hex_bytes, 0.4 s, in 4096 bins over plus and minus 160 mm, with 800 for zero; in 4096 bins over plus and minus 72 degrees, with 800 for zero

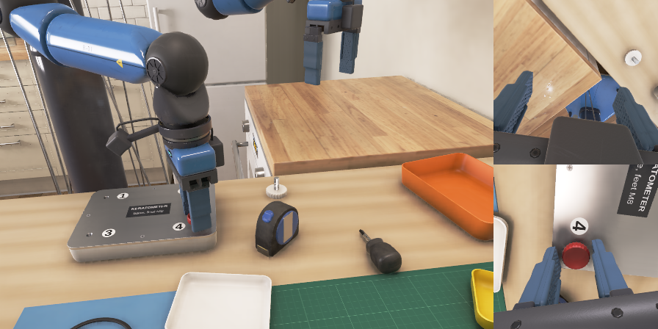R -88 318 447, 0 100 0, -40 0 92, 37. L 148 166 668, 0 100 0, -74 0 -67, 94. Base. Camera 371, -2 47 88, 100 4 0

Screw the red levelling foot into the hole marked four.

7FB8088037FB8032A99BB800800800800800800000800800800
